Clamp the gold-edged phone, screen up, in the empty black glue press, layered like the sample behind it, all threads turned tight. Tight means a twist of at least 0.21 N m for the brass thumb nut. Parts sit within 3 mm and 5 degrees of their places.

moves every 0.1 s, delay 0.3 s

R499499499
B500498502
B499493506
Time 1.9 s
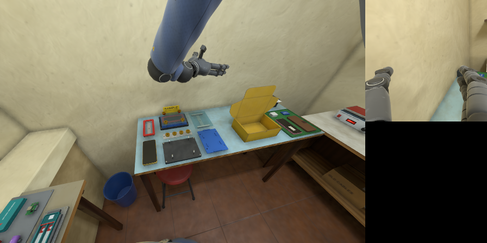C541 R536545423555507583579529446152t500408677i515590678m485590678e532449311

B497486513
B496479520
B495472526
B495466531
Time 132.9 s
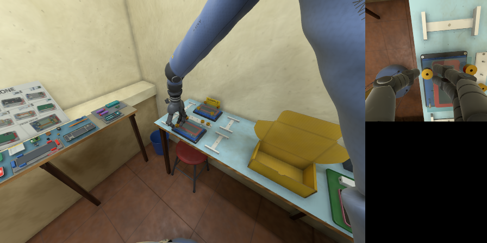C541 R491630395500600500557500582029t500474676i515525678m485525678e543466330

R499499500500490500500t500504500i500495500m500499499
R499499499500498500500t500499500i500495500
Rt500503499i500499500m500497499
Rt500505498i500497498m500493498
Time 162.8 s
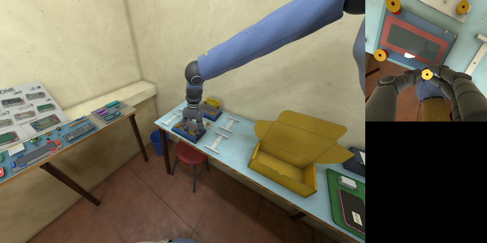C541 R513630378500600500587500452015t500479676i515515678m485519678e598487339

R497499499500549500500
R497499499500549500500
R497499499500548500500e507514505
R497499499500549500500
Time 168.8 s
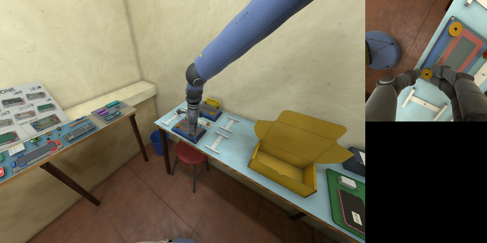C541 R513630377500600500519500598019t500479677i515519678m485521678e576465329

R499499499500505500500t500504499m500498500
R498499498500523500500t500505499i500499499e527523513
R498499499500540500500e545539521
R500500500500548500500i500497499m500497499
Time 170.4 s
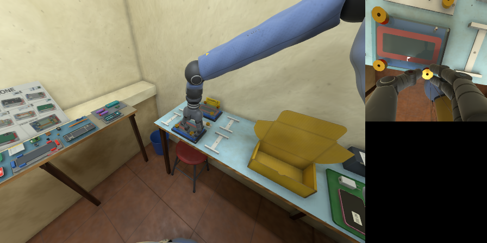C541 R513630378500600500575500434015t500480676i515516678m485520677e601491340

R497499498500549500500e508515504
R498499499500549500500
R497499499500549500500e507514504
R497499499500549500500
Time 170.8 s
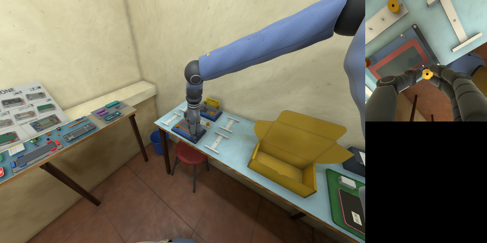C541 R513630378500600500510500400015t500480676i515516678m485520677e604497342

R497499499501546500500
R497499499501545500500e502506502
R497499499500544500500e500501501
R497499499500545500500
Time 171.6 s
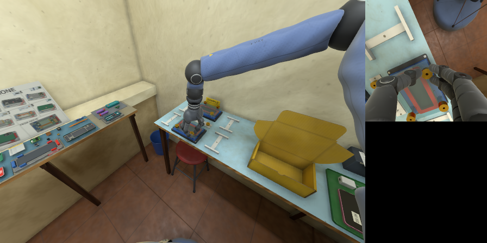C541 R514630378500600500403500477015t500479676i515515677m485519677e609505344

R498499500500547500500e504512503
R497499500500547500500
R497500500500547500500
R498499500501547500500e503512503
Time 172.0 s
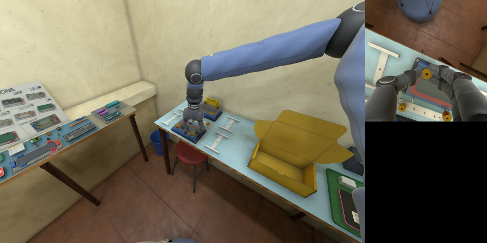C541 R514630377500600500411500546016t500479676i515515677m485519677e611510345

R498499500501541499500t500505498i500498499m500499499
R498500500500523500500t500501500i500499500m500499500e499499500
R499499500500505500500t500499500i500501500m500501500e497490497
R499499499500497500500t500497500i500503500m500503500e496487497
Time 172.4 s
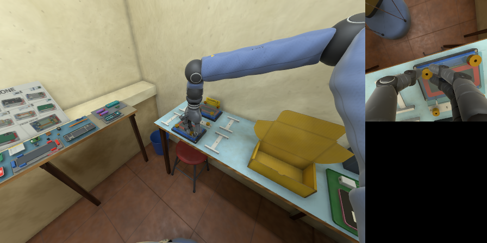C541 R513630377500600500462500593016t500479676i515516678m485519678e612515346

R499499500500489500500t500496500i500504500m500504500e496488497
R499498500500473500500i500504500m500504500
R500499499500459500500m500502500e497490497
R499498500501454500500i500505500m500501500
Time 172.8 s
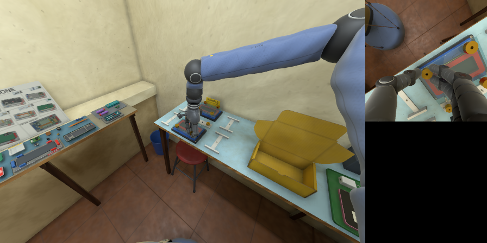C541 R513630377500600500470500596019t500477676i515517678m485521678e610509345

R499498500500453500500m500501500e496489497
R499499500500453500500i500504500
R499498500500455500500
R499499499500457500500e500499500
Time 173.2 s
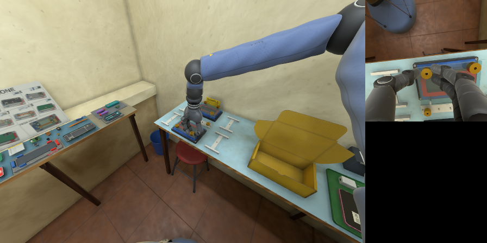C541 R513630377500600500421500562026t500474676i515522678m485523678e608504344

R499499500500455500500
R499499500500453500500
R499499500500452500500e494489497
R499499500500451500500
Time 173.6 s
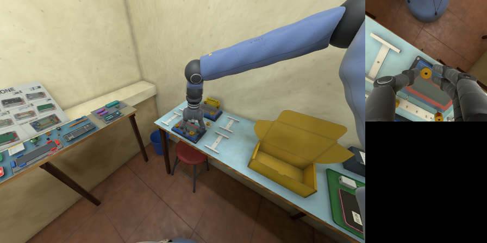C541 R513630378500600500400500498028t500474676i515524678m485524678e607501343

R498498500500451500500
R499499500500451500500e493488497
R499498500500451500500
R498498499500452500500e491488496
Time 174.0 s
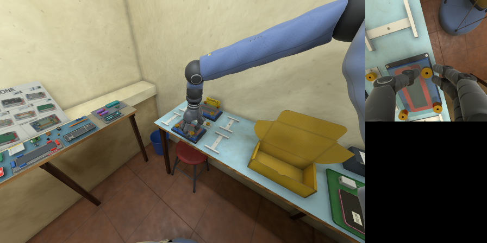C541 R513630378500600500427500431028t500474676i515524678m485524678e604496342

R498499499500452500500
R499499499500451500500e492488496
R498498499500451500500
R498498499500451500500e490487496
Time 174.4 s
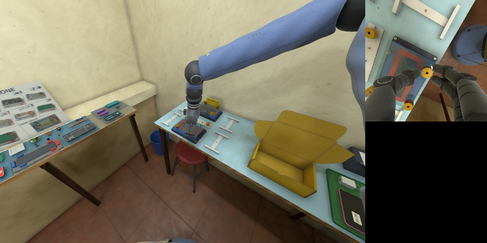C541 R513630378500600500493500400028t500474676i515524678m485524678e600490340

R498499499500452500500
R499499499500452500500e491488496
R499499498500451500500
R498499498500451501500e490488495
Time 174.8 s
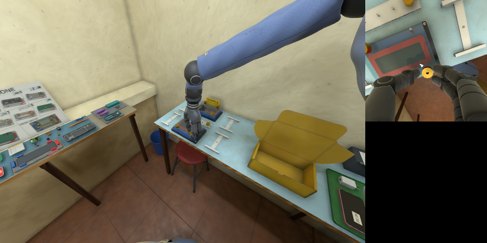C541 R513630378500600500562500422028t500474676i515524678m485524678e595484338

R499498499500451501500
R499498499500451500500
R499499498500452500500e487488495
R499499498500452500500
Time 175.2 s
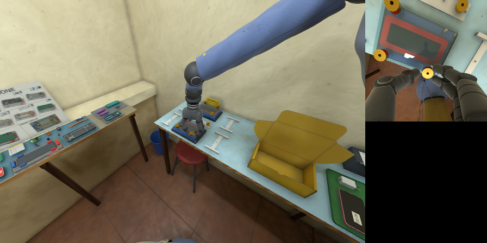C541 R513630378500600500599500485028t500474676i515524678m485524678e590478335

R500498499500451500500
R500498499500451500500t500503500i500498500m500498500e486489494
R500499499500451500500t500504500i500496500m500496500
R500499499500451500500t500504500
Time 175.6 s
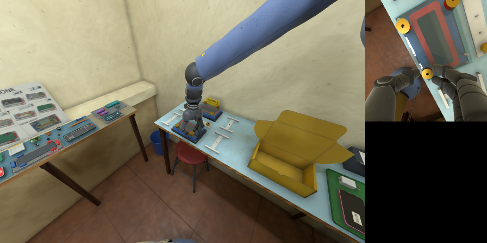C541 R513630377500600500583500555028t500474676i515524678m485524678e585472333

R499499498500462500500t500504500i500496500m500496500e488492497
R499499499500483500500t500501500i500496500m500496500
R499498499500496500500t500499500i500496500m500501500
Ri500496500
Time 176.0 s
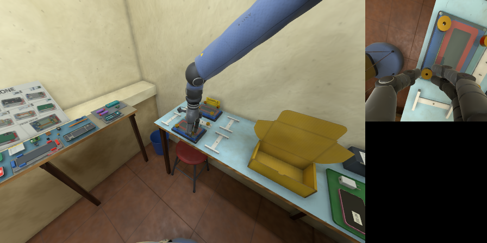C541 R513630377500600500525500597021t500478676i515521678m485521678e578467330

R499499499i500496500
Rt500502500i500500499m500499500
Rt500505498i500498499m500496499
R499499499500511500500t500504499i500499499e516514508
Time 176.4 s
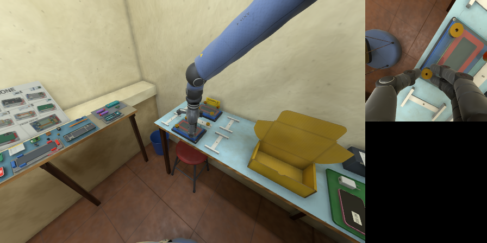C541 R513630377500600500517500599020t500477677i515517678m485522678e578466330

R499499499500531500500e527524513
R499499500500545500500t500503499i500497499m500496499
R498499500500549500500
R498499500500549499500t500505498i500496499m500497499
R498499500500549499500t500505498m500496499e511514507
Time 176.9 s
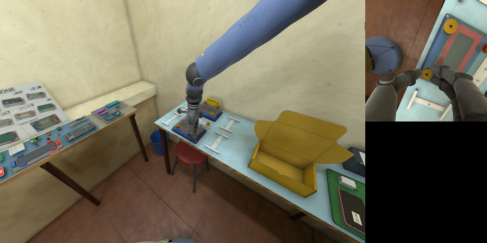C541 R513630377500600500546500589017t500479676i515517677m485520678e586473333

R498499500501549500500t500506498i500495499m500495499
R498499500501549500500
R499499500500549500500e511516507
R499499499500549500500i500494498m500495498
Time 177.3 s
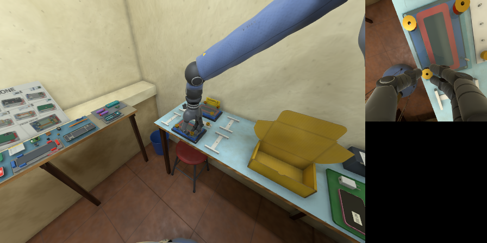C541 R513630378500600500594500534016t500480676i515517677m485520678e592479336

R498499499500549500500
R499499499500549500500e509516507
R499499499500549500500
R498499499500549500500
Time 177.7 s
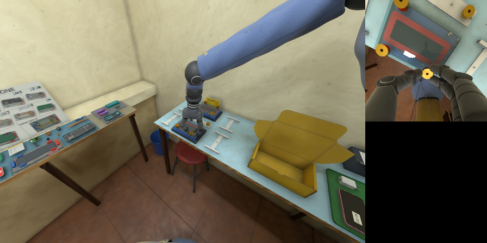C541 R513630378500600500592500461015t500480676i515517678m485519678e597486338

R498499499500549500500e509515505
R498499499500549500500
R498499499500549499500
R498499499500548500500e507515505
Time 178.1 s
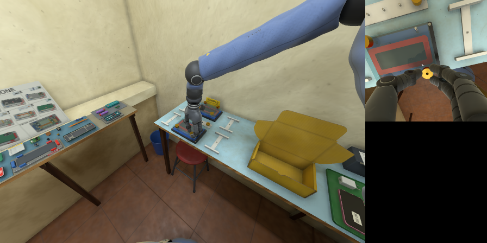C541 R513630378500600500541500409015t500480676i515517678m485519677e602492340

R498499499500549500500
R498499498500549500500e507514504
R498499499500548500500
R498499499500547500500
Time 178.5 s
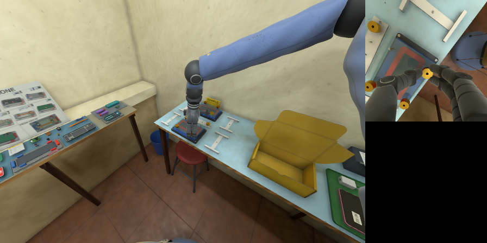C541 R514630378500600500468500405015t500480676i515517678m485519677e605498342

R498499499500546500500e504509503
R497499499500544500500e500501501
R497499499501544500500
R498499499501545500500e506511502
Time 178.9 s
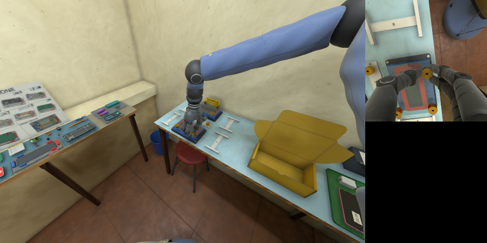C541 R514630378500600500413500450015t500479676i515516677m485518677e608502343

R498499499500547500500
R498499499500547500500e503514504
R498499499500547500500
R498499499500547500500e505512503
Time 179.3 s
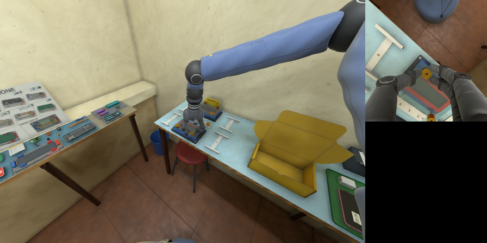C541 R514630377500600500401500516015t500479676i515516677m485518677e609505344

R498499499500547500500
R498499499500547500500i500496498m500498499e503512503
R498499499500534500500t500503499i500498499m500499500
R498498499501515500500t500499500i500501500m500499500e498496499
